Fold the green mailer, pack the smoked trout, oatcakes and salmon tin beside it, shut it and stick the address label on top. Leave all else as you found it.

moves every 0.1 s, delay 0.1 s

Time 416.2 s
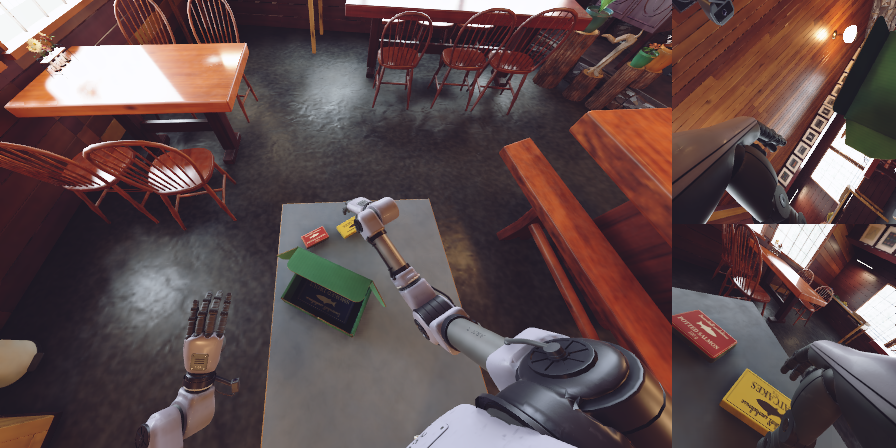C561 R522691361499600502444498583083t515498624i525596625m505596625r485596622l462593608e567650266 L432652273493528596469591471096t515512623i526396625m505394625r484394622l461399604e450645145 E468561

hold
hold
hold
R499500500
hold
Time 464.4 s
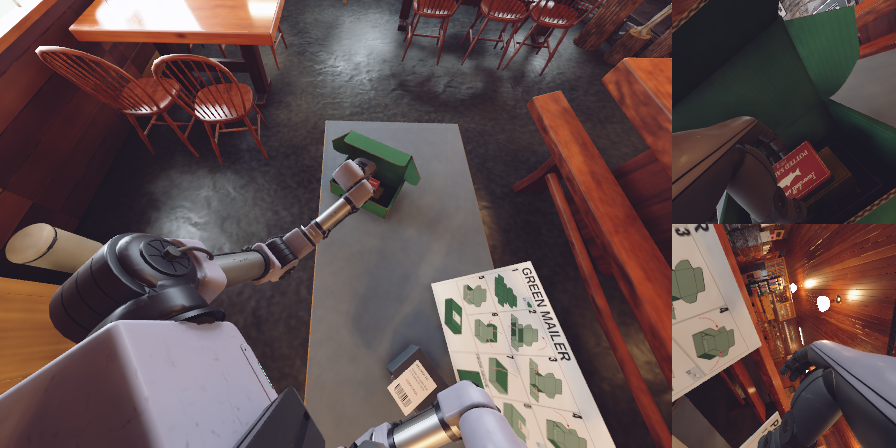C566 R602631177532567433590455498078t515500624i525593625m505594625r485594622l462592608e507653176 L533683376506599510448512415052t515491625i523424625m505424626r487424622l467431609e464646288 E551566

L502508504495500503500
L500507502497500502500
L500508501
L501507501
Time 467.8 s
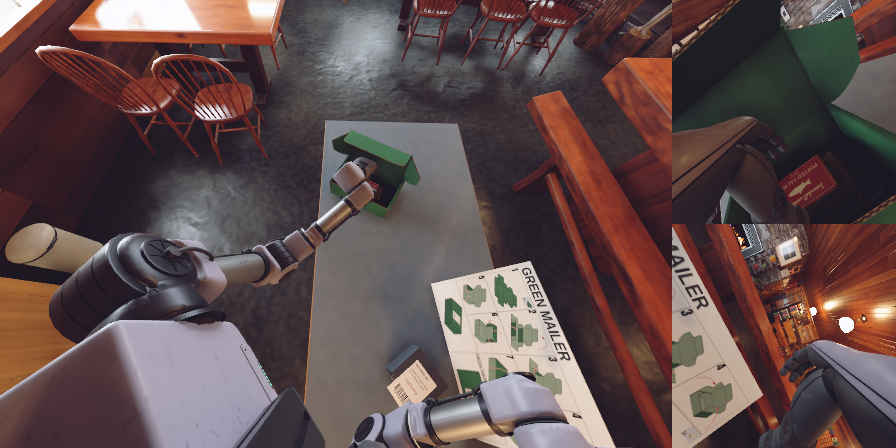C566 R616620194539578451592466519074t515502624i525591626m505592625r485592622l463591608e526651190 L534679375510598519451521416075t515498624i525409626m505408626r485408622l463410609e465646287 E551566

R520487534508484507500 L487482474
R517490533508485506500 L488482468503503497500
R515492533508484506500 L498478467504509496500
R514494534508484507500 L505476469505514495500
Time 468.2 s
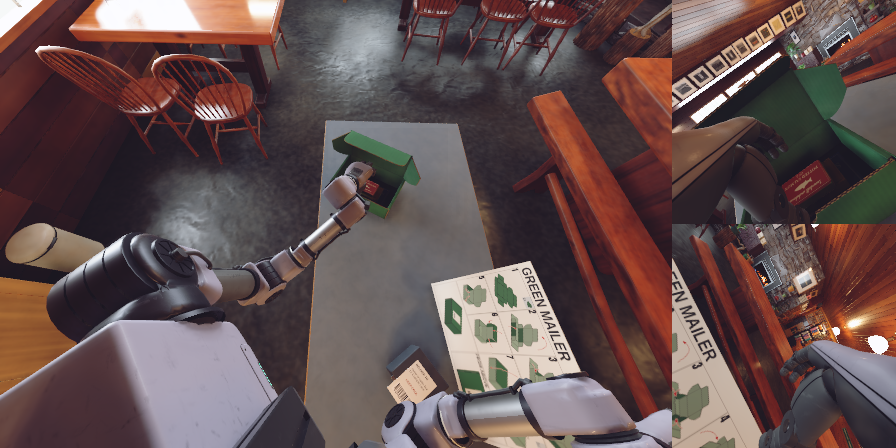C566 R624615210540587470588472538074t515502624i525591626m505592625r485592622l463591608e541645197 L530670364518594528450534420075t515498624i525409626m505408626r485408622l463410609e456651274 E551566

R514495534508484507500 L508476473506515494500
R512497534509485506500 L507476478506515494500
R511498534509485506500 L506478481506515494500
R511499535509485506500 L505478485506516494500
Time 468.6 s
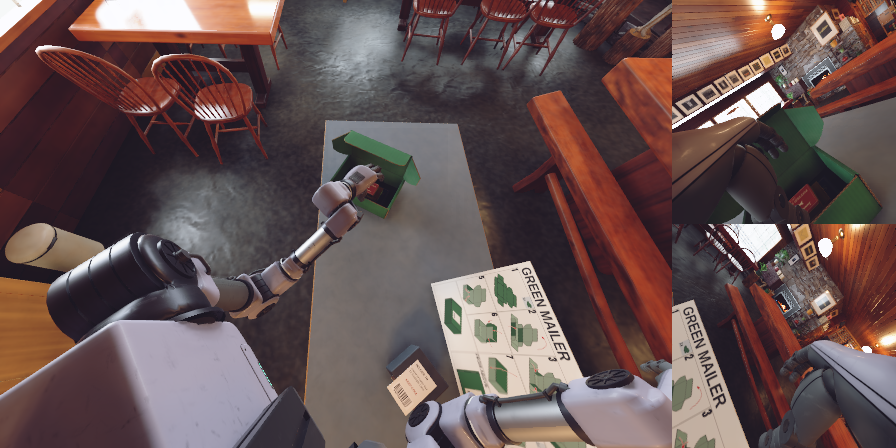C566 R629614224536592487581476553074t515502624i525591626m505592625r485592622l463591608e552640199 L533660354530590531439544434075t515498624i525409626m505408626r485408622l463410609e452653266 E551566

R511500535509485506500 L506479488506516494500
R511500536510484507500 L506479492506516494500
R511500535510484506500 L505480495506515494500
R511501537510485506500 L506480496506516494500
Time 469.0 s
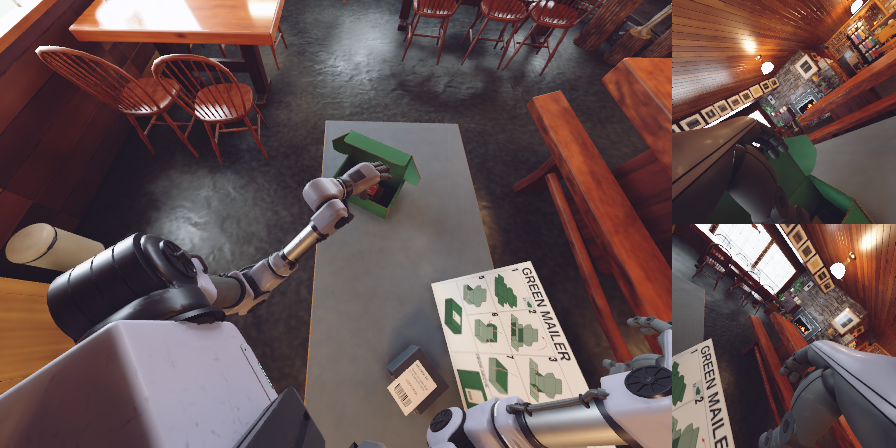C566 R634613242526596509567475570074t515502624i525591626m505592625r485592622l463591608e561636197 L536649348546583531429556457075t515498624i525409626m505408626r485408622l463410609e445653268 E551566

R511502538510485506500 L506481498506516494500
R512501539510485506500 L507480500506516493500
R513500538510485506500 L508480501506516493500
R513500539510485505500 L509480503506516494500
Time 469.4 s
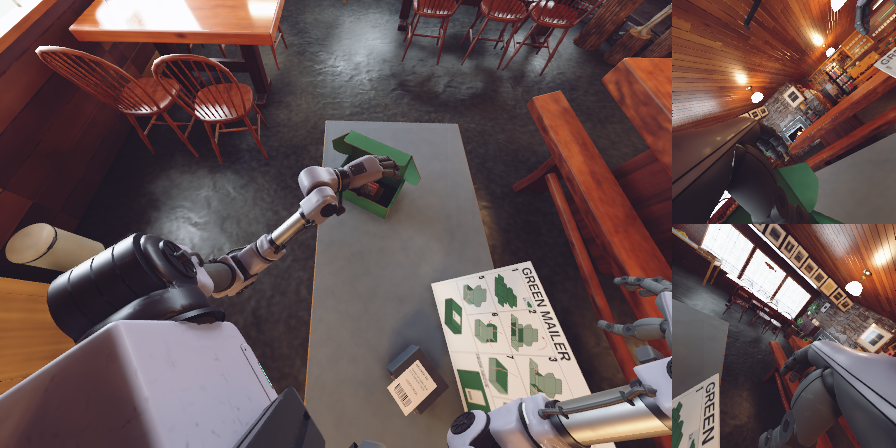C566 R639613260513595527552470580074t515502624i525591626m505592625r485592622l463591608e569630198 L540640347560575526427566479075t515498624i525409626m505408626r485408622l463410609e437650280 E551566

R514499539510485505500 L511479503505515494500
R515499540510485505500 L512477502505515494500
R517498541510485505500 L514475500506516494500
R513498531508489504500 L517474498506515494500
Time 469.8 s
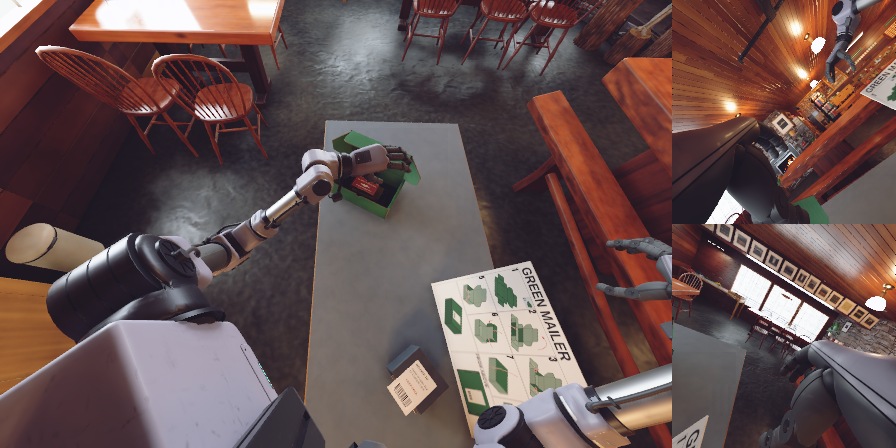C566 R644612278498591541534462586074t515502624i525591626m505592625r485592622l463591608e577620203 L545631347571568518431572502075t515498624i525409626m505408626r485408622l463410609e432644295 E551566

R506499515505495502500 L520471496506516494500
L516477495504512495500
L507489498502506497500
R500502499500500500500
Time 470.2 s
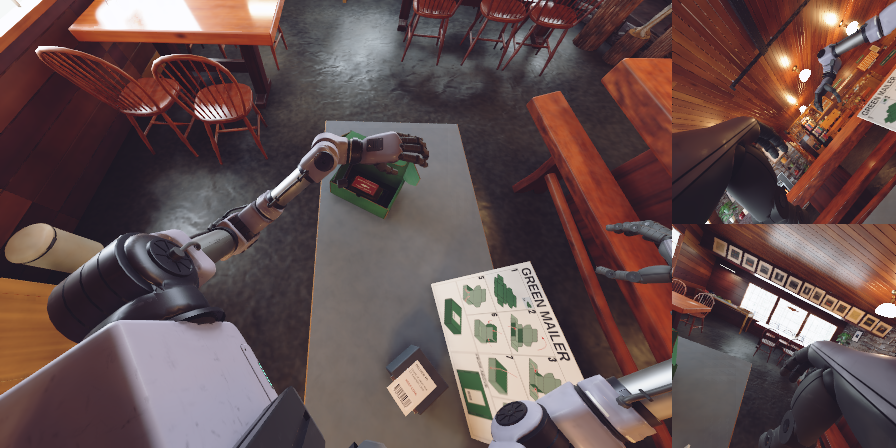C566 R646611284492588546528458586074t515502624i525591626m505592625r485592622l463591608e580612206 L552620345579561508439576520075t515498624i525409626m505408626r485408622l463410609e438640305 E551566

hold
L500500500
hold
R500501500
R500502501
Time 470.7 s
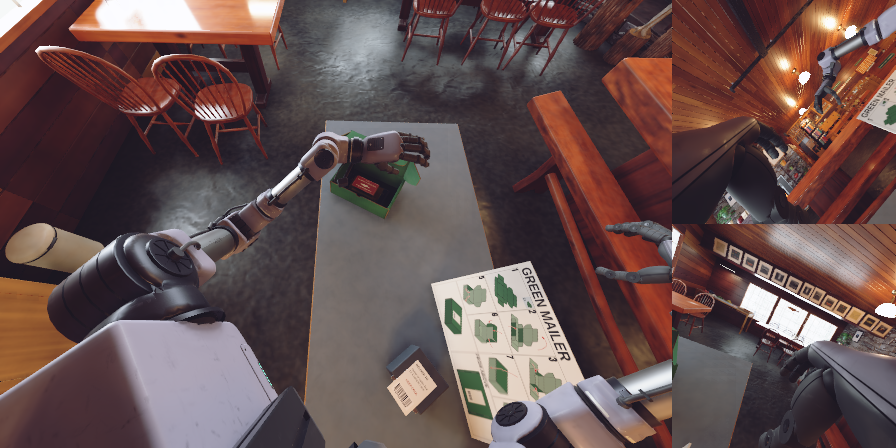C566 R647611284492588546528458586074t515502624i525591626m505592625r485592622l463591608e581612206 L553620345579561508439577521075t515498624i525409626m505408626r485408622l463410609e438639305 E551566

hold
hold
hold
B500501504
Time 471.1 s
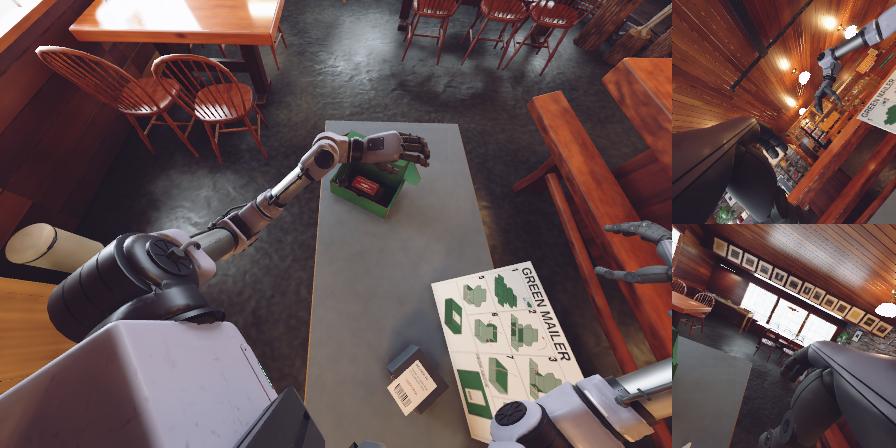C566 R647612284492589546528458586074t515502624i525591626m505592625r485592622l463591608e580612206 L553620345579561508439577521075t515498624i525409626m505408626r485408622l463410609e438639305 E551566

B500502514
B500504529
B500506544
B500508556
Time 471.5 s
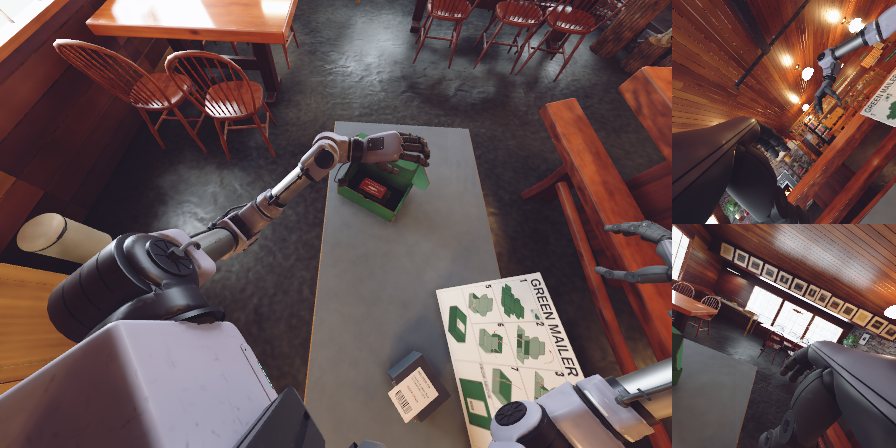C566 R647612284492589546528458586074t515502624i525591626m505592625r485592622l463591608e580612204 L553620345579561508439577521075t515498624i525409626m505408626r485408622l463410609e440639306 E551566

B500509564
R500500500 B500510570
B500510571
B500509569
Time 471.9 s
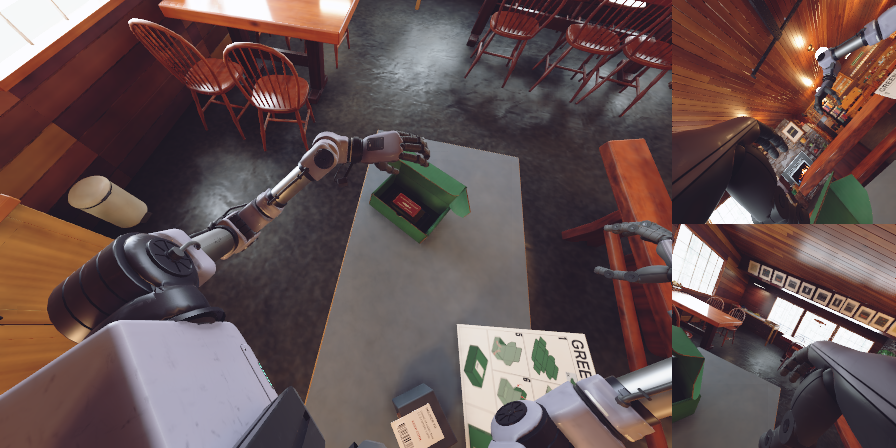C566 R647612284492589546528458586074t515502624i525591626m505592625r485592622l463591608e581612203 L553620345579561508439577521075t515498624i525409626m505408626r485408622l463410609e441639306 E551566

B500508563
B500507552
B500506541
B500503526
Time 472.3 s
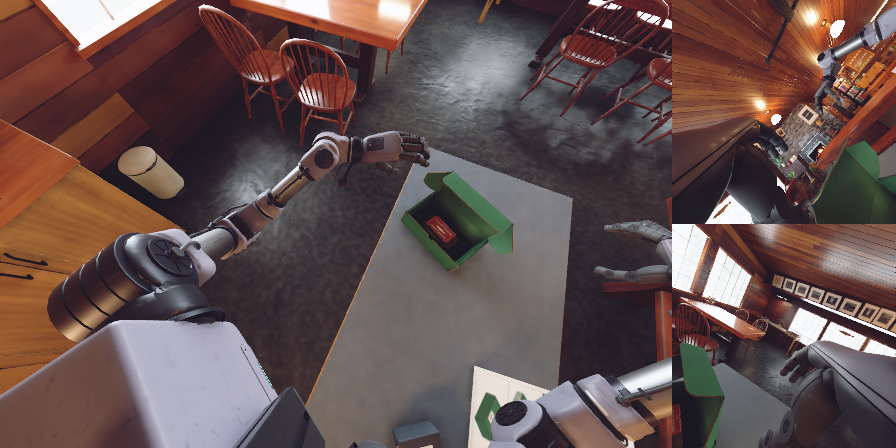C566 R647612284492589546528458586074t515502624i525591626m505592625r485592622l463591608e581612205 L552620345579561508439577521075t515498624i525409626m505408626r485408622l463410609e440639306 E551566

B500501512
hold
hold
hold
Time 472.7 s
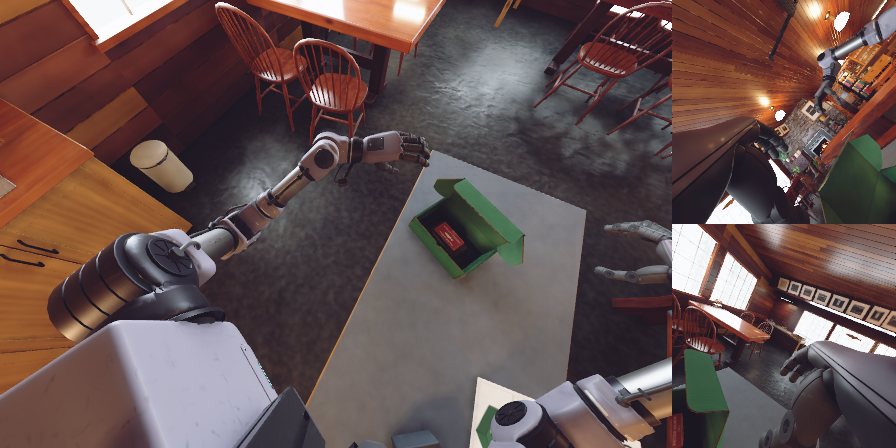C566 R647612284492589546528458586074t515502624i525591626m505592625r485592622l463591608e580612207 L553620345579561508439577521075t515498624i525409626m505408626r485408622l463410609e438639306 E551566

hold
hold
R500503500e500503500 L500503500e500503500
R500510500e500510500 L500510500e500510500
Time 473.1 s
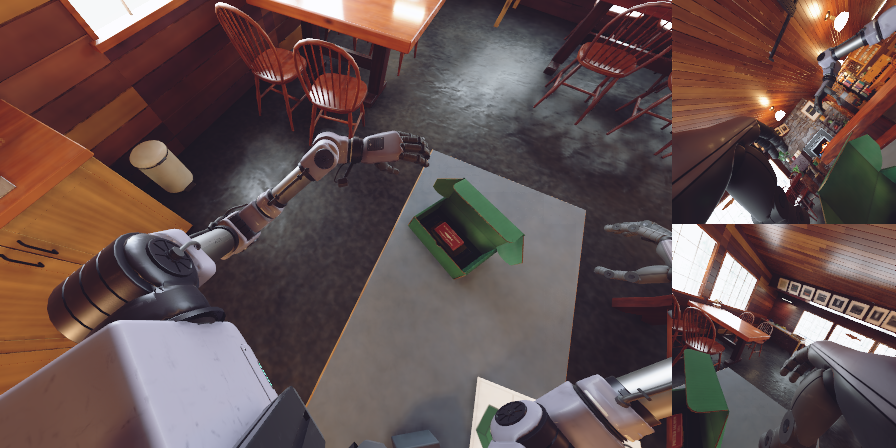C566 R647612284492588546528458586074t515502624i525591626m505592625r485592622l463591608e580612206 L553620345579561508439577521075t515498624i525409626m505408626r485408622l463410609e438639305 E551566

R500517500e500517500 L500517500e500517500
R500522500e500521500 L500522500e500521500
R500526500e499523499 L500526500e499522498
R500524500e499522499 L500524500e499521499
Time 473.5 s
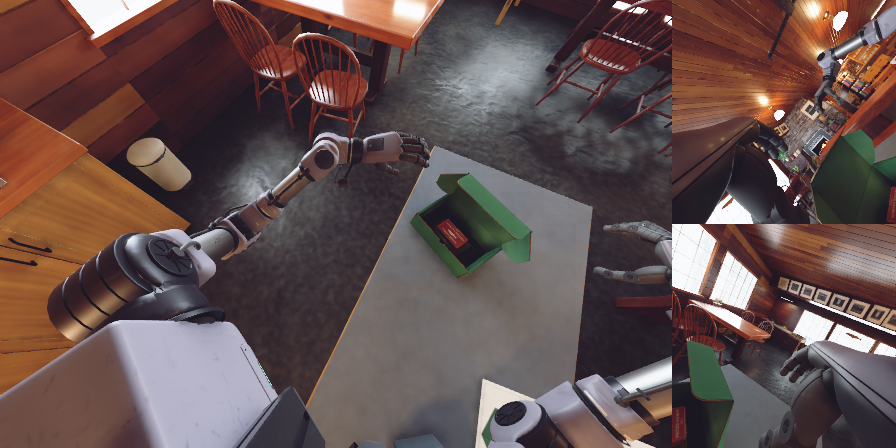C566 R647613284492589546528458586074t515502624i525591626m505592625r485592622l463591608e580611206 L553621345579561508439577521075t515498624i525409626m505408626r485408622l463410609e438638305 E551566

R500522500e500521500 L500522500e500520499
R500520500e500521500 L500521500e500521500
R500519500e500520500 L500519500e500520500
R500520500e500520500 L500520500e500520500
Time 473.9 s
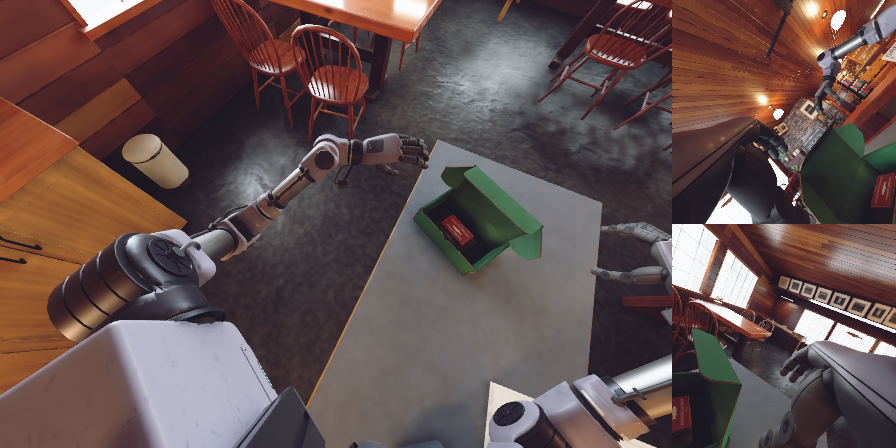C566 R647614284492588546528458586074t515502624i525591626m505592625r485592622l463591608e580612206 L553622345579561508439577521075t515498624i525409626m505408626r485408622l463410609e438639305 E551566

R500519500e500520500 L500519500e500520500
R500519500e500520500 L500519500e500520500
R500520500e500520500 L500520500e500520500
R500518500e500519500 L500518500e500519501
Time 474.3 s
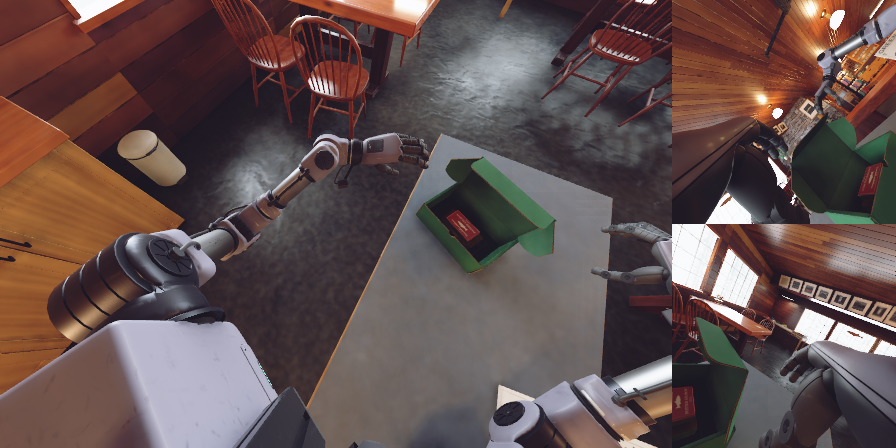C566 R647613284492588546528458586074t515502624i525591626m505592625r485592622l463591608e580612206 L553622345579561508439577521075t515498624i525409626m505408626r485408622l463410609e438638305 E551566

R500511500e501515501 L500511500e501517502
L500505500
hold
R500500500
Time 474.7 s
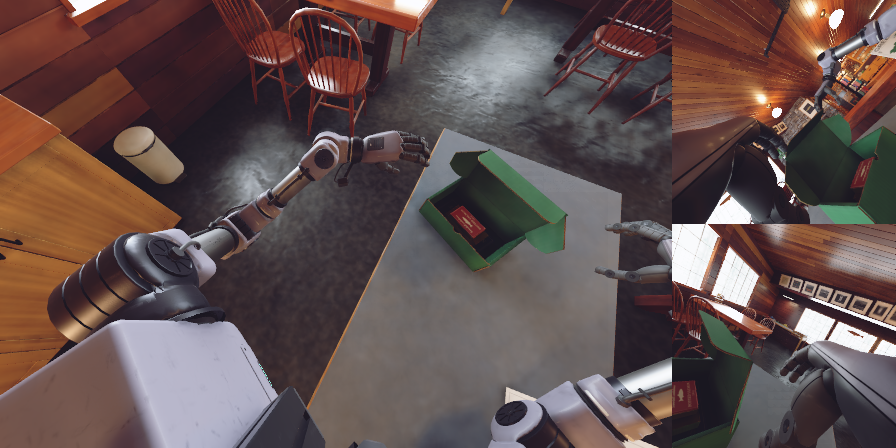C566 R647611284492588546528458586074t515502624i525591626m505592625r485592622l463591608e581612206 L553620345579561508439577521075t515498624i525409626m505408626r485408622l463410609e438639305 E551566

hold
hold
E498499
E481494
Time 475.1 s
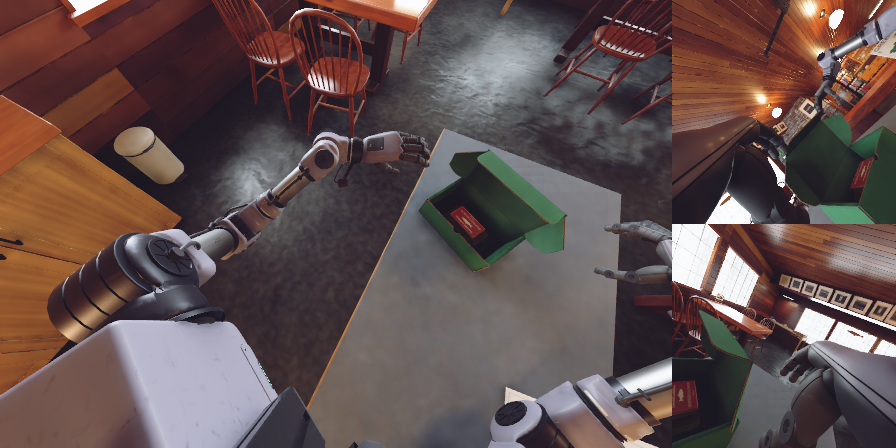C566 R647612284492588546528458586074t515502624i525591626m505592625r485592622l463591608e580612206 L553620345579561508439577521075t515498624i525409626m505408626r485408622l463410609e438639305 E551566

E451485
E416474
E388465
E372459
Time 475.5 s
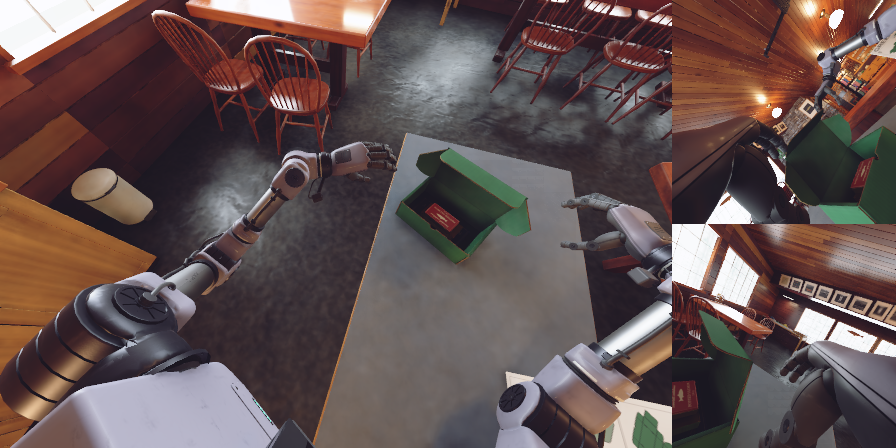C562 R631613314482588543508458590074t515502624i525591626m505592625r485592622l463591608e585614223 L526621352575561526436577507075t515498624i525409626m505408626r485408622l463410609e424640287 E538562

E372459
E387464
E415473
hold
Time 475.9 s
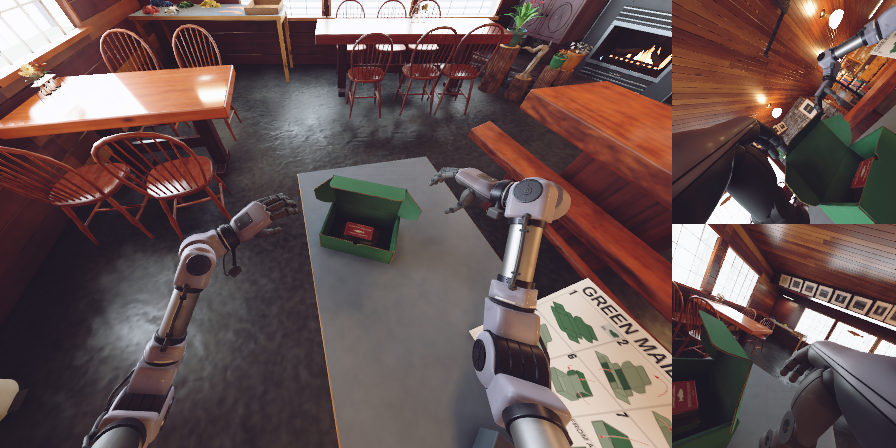C552 R572616365462588528461458582074t515502624i525591626m505592625r485592622l463591608e578617263 L463624344552561560442577473075t515498624i525409626m505408626r485408622l463410609e407644236 E507552

hold
hold
hold
hold
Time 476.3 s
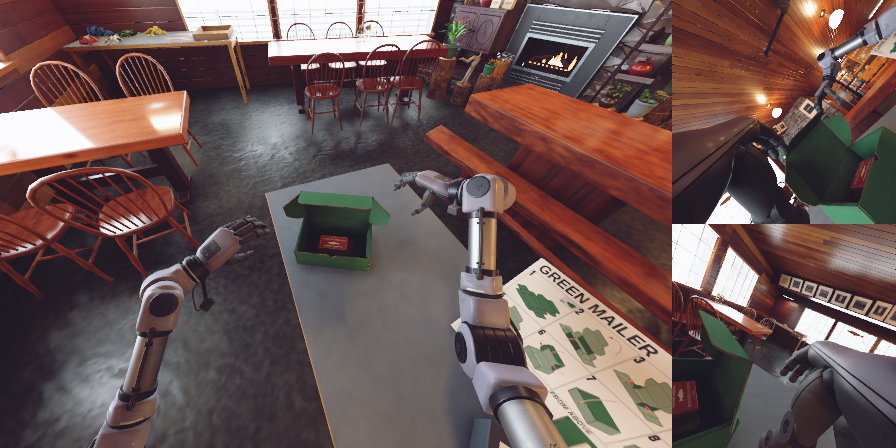C550 R556617372459588523451458577074t515502624i525591626m505592625r485592622l463591608e574617271 L450625338544561566445577466075t515498624i525409626m505408626r485408622l463410609e407644224 E501550

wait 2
R492507504499497501500 L505497519503504501500
R483514508497494503500 L510494538507508502500
R480515512497492504500 L512491547509510502500
R482514510497493503500 L512491546508510503500
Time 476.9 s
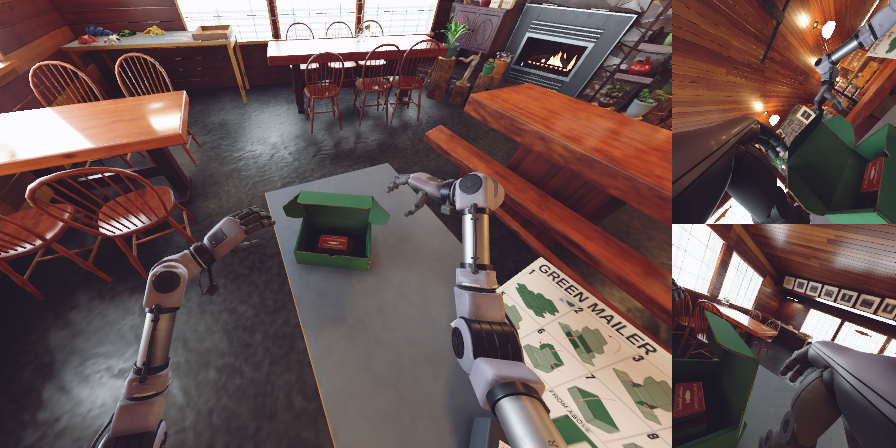C550 R551621374456588518448459575074t515502624i525591626m505592625r485592622l463591608e572615273 L453624348548557566442578476075t515498624i525409626m505408626r485408622l463410609e412643234 E501550

R489510503 L512493543508510503500
R495504500 L512493543508510502500
R500500500500500500500 L511493542508509502500
R500500501 L511493540507509503500
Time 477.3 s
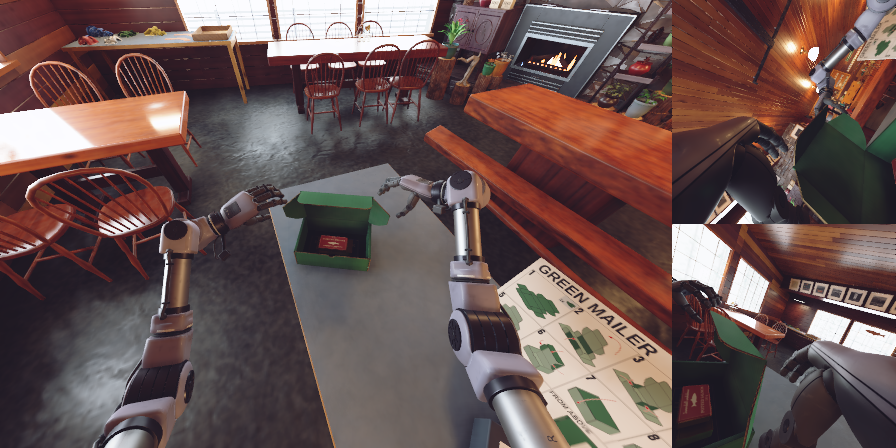C550 R547624375453587514445459573074t515502624i525591626m505592625r485592622l463591608e570611276 L458620368557550565437577496075t515498624i525409626m505408626r485408622l463410609e421632257 E501550

R492501500 L515497524505506502500
R483503500 L520501507
R478504498 L521506495
R477503498 L521504492
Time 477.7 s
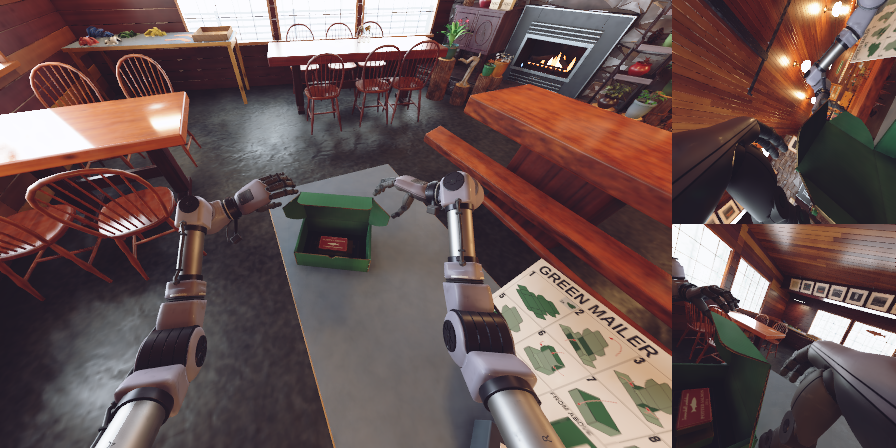C550 R542625375453587513445459573074t515502624i525591626m505592625r485592622l463591608e568612275 L466619376561547564435576505075t515498624i525409626m505408626r485408622l463410609e428620270 E501550

R477501499 L522502493
R477501498 L522501493
R476502498 L523502492
R476503499 L522503494
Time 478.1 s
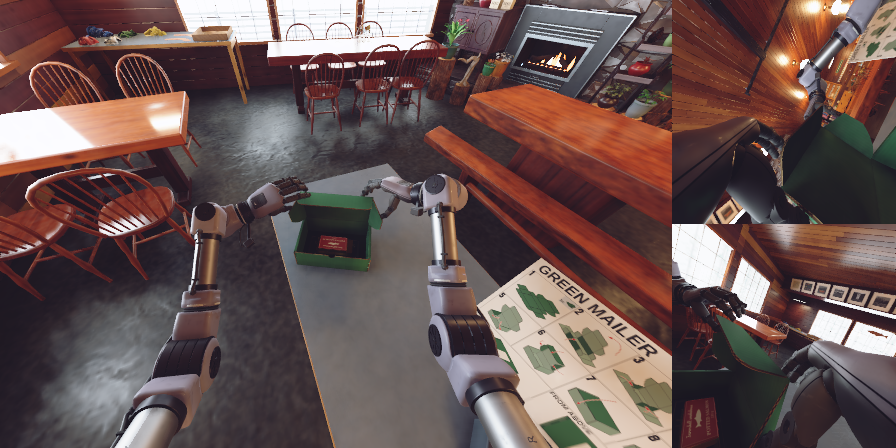C550 R532626375453587514445459573076t514501624i525591626m505592625r485592622l463591608e561614275 L475619373560548564435576505076t514499624i525409626m505408626r485408622l463410609e434626267 E501550

R484501500t501501501 L515502497
R494501500
Rt502503501 L502501500t502498500
hold
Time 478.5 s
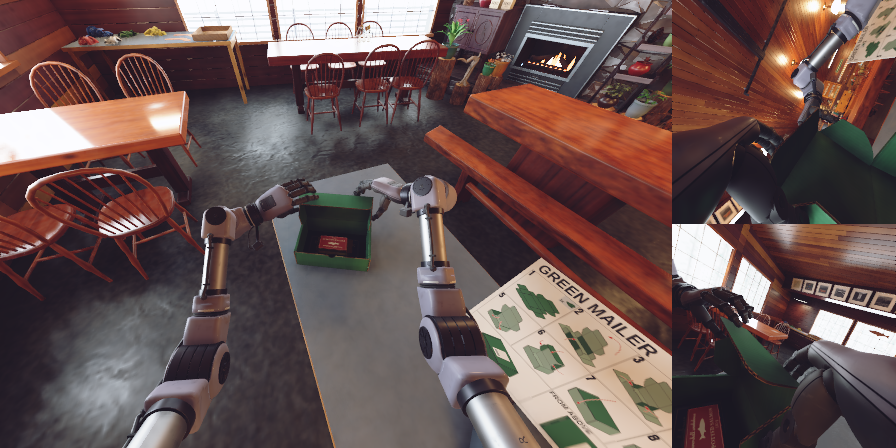C550 R527626374453587513445460573077t514500624i525591626m505592625r485592622l463591608e557615274 L480620371560548564435576505076t514500624i525409626m505408626r485408622l463410609e438628265 E501550

Lt502497501
Rt502503500
Rt502504500
Lt502498500
